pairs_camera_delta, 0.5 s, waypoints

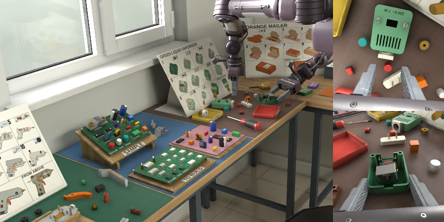R 501 -63 2105, -78 60 -18, -42 -29 86, 65. L 308 -88 2039, 7 93 36, 26 -36 90, 40. Base. Camera 1478, -6 -93 -36

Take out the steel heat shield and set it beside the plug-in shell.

R: position x=+0 y=+1 z=+0 rotation rx=+0.0 ry=+0.1 rz=-0.1 grip=-10 | L: position x=+156 y=-28 z=+34 rotation rx=-2.2 ry=-30.7 rz=-11.5 | base forward=+0 left=+0 turn_left=+0.0
